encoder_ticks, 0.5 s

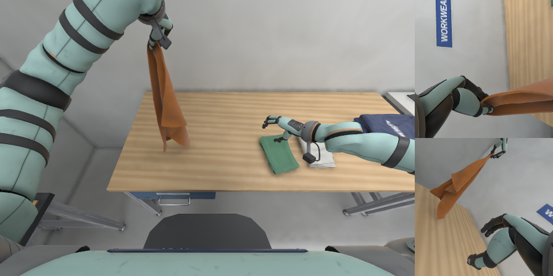R joints 28 86 -48 127 46 -19 42, 415 -230 1102, 31 26 -91, 70 58 41, 50, tips 13 8 104, 18 70 105, 3 70 105. L joints 80 39 -38 101 95 -143 68, 527 145 1349, 27 55 -79, -89 46 2, 0, tips 13 -31 106, 19 -42 106, 4 -41 106. Torso joints 407. Base. Head 0 53. Camera 72 -1 1531, 60 0 -80, 0 -100 0
2370,3025,1501,3497,2577,1837,2522,50,13,8,104,18,70,105,3,70,105,2959,2488,1619,3202,3128,423,2816,0,13,-31,106,19,-42,106,4,-41,106,407,0,0,2048,2048,2648

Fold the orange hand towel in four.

2372,3028,1501,3498,2579,1837,2522,50,13,8,104,18,70,105,3,70,105,2974,2496,1530,3214,3111,421,2834,0,14,-50,99,16,-29,100,4,-35,103,406,0,0,2048,2048,2648
